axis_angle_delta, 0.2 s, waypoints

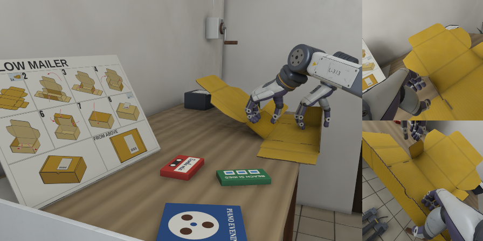R 501 -79 802, -14 -4 -99, 95 28 -14, 61, tips 15 9 125, 20 86 125, 4 83 125, -12 79 122, -28 80 109. L 633 148 862, 3 -29 -96, -98 16 -8, 32, tips 15 -23 124, 21 -71 125, 4 -70 126, -12 -71 121, -28 -73 109. Base. Camera 483 1091 1079, 40 -89 -24, -91 -41 0

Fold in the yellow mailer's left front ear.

right position: -0.3 -0.1 -0.8; rotation: -0.37 0.92 0.12 1.9; gripper: 5.9; thumb: 0.0 0.0 0.0; index: 0.1 -0.2 0.1; middle: 0.0 0.1 0.0; ring: 0.0 0.1 0.0; little: 0.0 0.0 0.0
left position: -2.6 3.5 0.1; rotation: 0.08 0.28 -0.96 5.2; gripper: 3.2; thumb: 0.0 0.0 0.0; index: 0.0 0.0 0.0; middle: 0.0 0.1 0.0; little: 0.0 -0.1 0.0
base: 0.0 0.0 0.0
